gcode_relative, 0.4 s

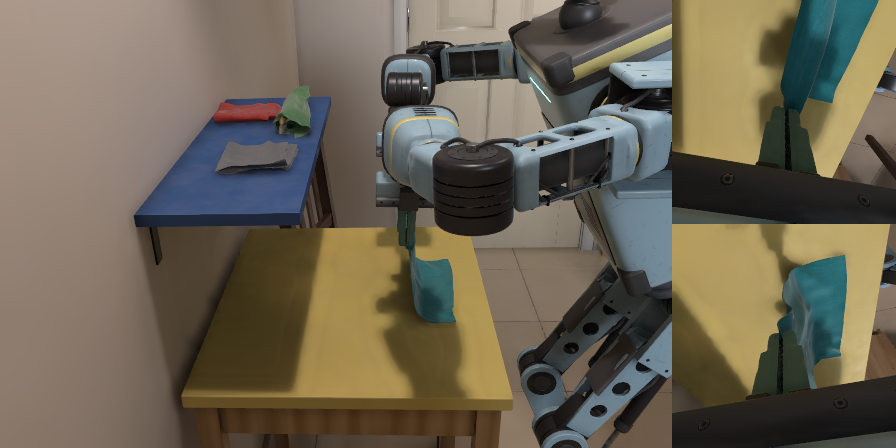R 404 -81 172, 4 25 -97, -100 1 -3, 2. L 403 131 171, 4 -5 -100, -100 -1 -4, 2. Base. Camera 435 1187 715, 8 -90 -44, -100 -6 -5

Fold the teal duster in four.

T1 G91 G1 X33.7 Y0.2 Z-23.8 A-0.3 B-3.1 C-0.3 S2.9
T2 G91 G1 X34.0 Y0.9 Z-23.1 A0.1 B-3.0 C-0.2 S2.9
